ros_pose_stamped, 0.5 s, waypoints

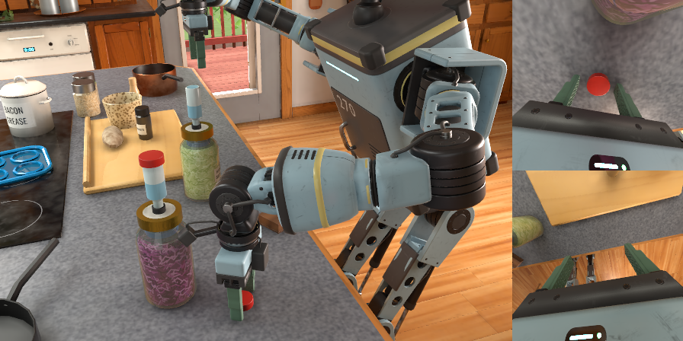R 448 -277 263, 0 -1 -100, 1 -100 1, 94. L 521 401 13, 0 1 -100, -52 -85 -1, 64. Base. Camera 668 1029 592, -24 -86 -46, -96 29 -3
right_pose: {position: {x: 0.4478, y: -0.2771, z: 0.2634}, orientation: {x: 1.000, y: 0.003, z: 0.002, w: 0.003}}
right_gripper: {position: 0.0938}
left_pose: {position: {x: 0.5211, y: 0.4005, z: 0.0125}, orientation: {x: -0.962, y: 0.273, z: 0.002, w: 0.004}}
left_gripper: {position: 0.0637}
base: {forward: 0.0000, left: 0.0000, turn_left: 0.000}

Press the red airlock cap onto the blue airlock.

right_pose: {position: {x: 0.4478, y: -0.2771, z: 0.2631}, orientation: {x: 1.000, y: 0.003, z: 0.002, w: 0.003}}
left_pose: {position: {x: 0.5209, y: 0.4003, z: 0.0126}, orientation: {x: -0.962, y: 0.273, z: 0.002, w: 0.004}}
left_gripper: {position: 0.0282}
base: {forward: 0.0001, left: 0.0000, turn_left: 0.000}
